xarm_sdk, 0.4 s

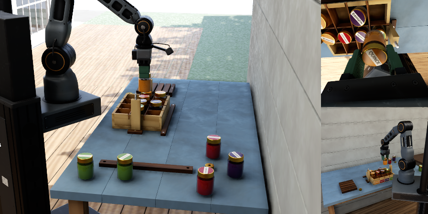R 280 -261 1025, 0 -1 -100, -73 -68 1, 47. Base. Camera -872 -1470 1492, 67 65 -34, 70 -72 1
arm.set_servo_cartesian([279.8, -260.6, 1024.9, 179.6, -0.2, -47.2])
arm.set_gripper_position(427)
base.move(0.0, 0.0, 0.0)

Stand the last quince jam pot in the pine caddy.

arm.set_servo_cartesian([326.5, -170.7, 1016.0, 180.2, -0.3, -50.5])
arm.set_gripper_position(337)
